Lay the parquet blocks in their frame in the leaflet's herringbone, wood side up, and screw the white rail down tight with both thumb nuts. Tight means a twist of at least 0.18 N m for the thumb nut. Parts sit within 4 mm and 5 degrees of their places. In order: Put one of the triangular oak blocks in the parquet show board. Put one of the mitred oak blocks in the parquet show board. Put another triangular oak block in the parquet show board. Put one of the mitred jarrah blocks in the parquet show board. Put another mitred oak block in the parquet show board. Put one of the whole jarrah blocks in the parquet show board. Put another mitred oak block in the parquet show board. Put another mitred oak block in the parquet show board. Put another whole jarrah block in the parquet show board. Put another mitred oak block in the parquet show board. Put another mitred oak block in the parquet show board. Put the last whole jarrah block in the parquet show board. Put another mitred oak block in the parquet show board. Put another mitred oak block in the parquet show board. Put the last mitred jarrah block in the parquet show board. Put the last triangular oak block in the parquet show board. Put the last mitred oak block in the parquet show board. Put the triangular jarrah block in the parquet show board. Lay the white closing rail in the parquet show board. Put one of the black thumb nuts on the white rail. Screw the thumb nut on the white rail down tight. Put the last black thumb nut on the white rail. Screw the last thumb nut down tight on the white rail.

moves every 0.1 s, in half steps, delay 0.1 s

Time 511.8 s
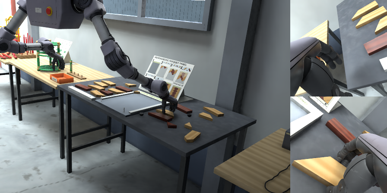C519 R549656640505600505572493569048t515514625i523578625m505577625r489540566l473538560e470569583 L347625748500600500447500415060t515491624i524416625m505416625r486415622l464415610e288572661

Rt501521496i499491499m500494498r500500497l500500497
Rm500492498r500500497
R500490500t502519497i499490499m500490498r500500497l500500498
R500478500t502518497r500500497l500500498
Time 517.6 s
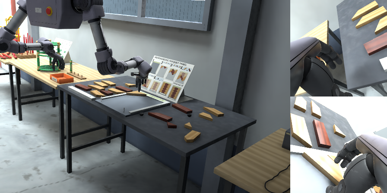C519 R502639701497598517476482595046t515516624i523577626m505577625r489540566l473538559e460583610 L347625748500600500447500415060t515491624i524416625m505416625r486415622l464415610e288571661

R525488366496440501500t500502500i500498500m500498500
R525492366496440501500i500500499m500501500r500500501
R523494370496442501500i500500499m500501500
R525498366496440499500i500501500
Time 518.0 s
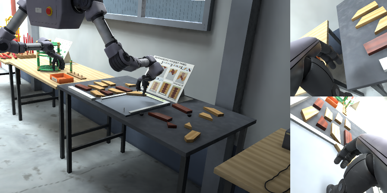C519 R507637673492599511438486577043t515518624i523576625m505577625r489540566l473537560e477569593 L347625748500600500447500415060t515491624i524416625m505416625r486415622l464415610e288571661

R525500366496440499500
R525504366496440499500m500499500
R523508368498442498500
R523512366497440496500
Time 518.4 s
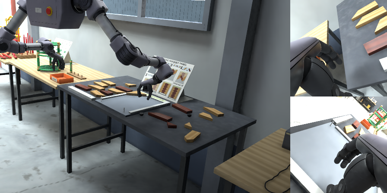C519 R512638644491599505410489543044t515518624i523577625m505576625r489540567l473537560e484560586 L347625748500600500447500415060t515491624i524416625m505416625r486415622l464415610e288571661

R522514372497444496500
R521514382497448496500
R517514399497456496500
R512512426498466498500
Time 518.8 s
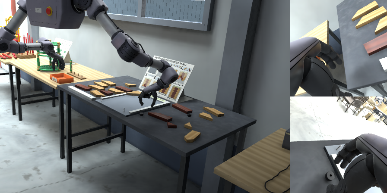C519 R516640619493600501401492507043t515518624i523577625m505576625r489540567l473537560e485556582 L347625748500600500447500415060t515491624i524416625m505416625r486415622l464415610e288571661

R508508451498478498500
R503504475500488498500
hold
hold
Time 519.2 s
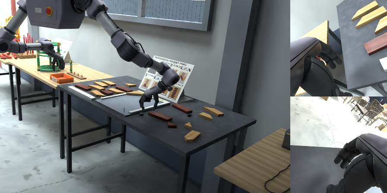C519 R517641612493600500400493496043t515518624i523577625m505576625r489540567l473537560e485556581 L347625748500600500447500415060t515491624i524416625m505416625r486415622l464415610e288571661

R500502500
hold
R500500500
B502493500
B505482500
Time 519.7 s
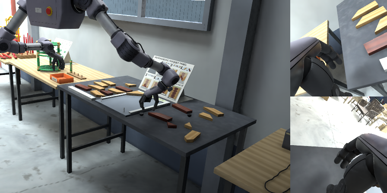C519 R517642612493600500400493496043t515518624i523577625m505576625r489540567l473537560e486556581 L347625748500600500447500415060t515491624i524416625m505416625r486415622l464415610e289571661

B509468499
B512456499
B515448500
B517443500
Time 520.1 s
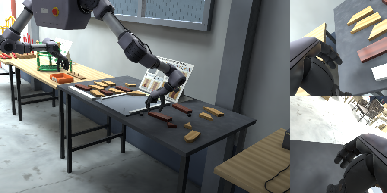C519 R531642608493600500400493497043t515518624i523577625m505576625r489540567l473537560e503556576 L362625744500600500446500416060t515491624i524416625m505416625r486415622l464415610e306571656

B517441499
B517441499
B515445500
B513452500
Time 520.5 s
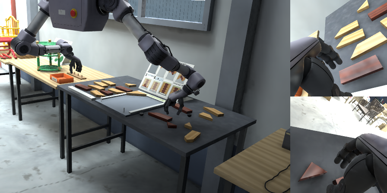C519 R558641600494600500400494497043t515518624i523577625m505576625r489540567l473537560e528556568 L389625736500600500446500416060t515491624i524416625m505416625r486415622l464415610e332571649

B511461499
B508472499
B504486500
hold
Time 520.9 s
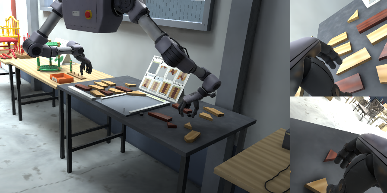C519 R573641595494600500400494497043t515518624i523577625m505576625r489540567l473537560e541556564 L405625732500600500446500416060t515491624i524416625m505416625r486415622l464415610e345572645

hold
hold
hold
hold
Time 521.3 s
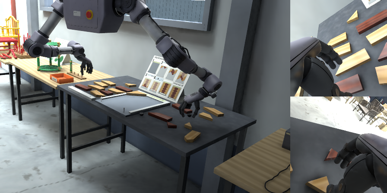C519 R572642595493600500400493497043t515518624i523577625m505576625r489540567l473537560e540556564 L404625732500600500446500416060t515491624i524416625m505416625r486415622l464415610e344572645

hold
R504520501
R509540505
R505548507
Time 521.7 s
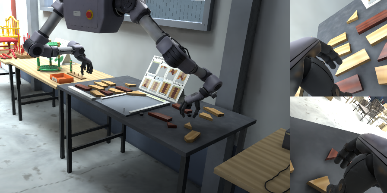C519 R573644595493600500400493497043t515518624i523577625m505576625r489540567l473537560e539560569 L404625732500600500446500416060t515491624i524416625m505416625r486415622l464415610e344572645

R503544504
R502540500
R500532500t500501500i500499500m500498500
R500522500m500499500
